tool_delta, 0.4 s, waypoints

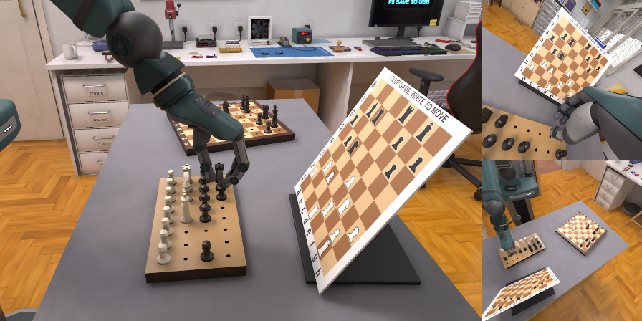R -33 302 531, 0 100 0, 97 0 -26, 13, tips 15 33 125, 24 61 126, 6 61 125. Camera 1274, 0 46 89, 100 0 0

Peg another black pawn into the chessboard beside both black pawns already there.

R419501512500499515501t500500500i500500500m500500500
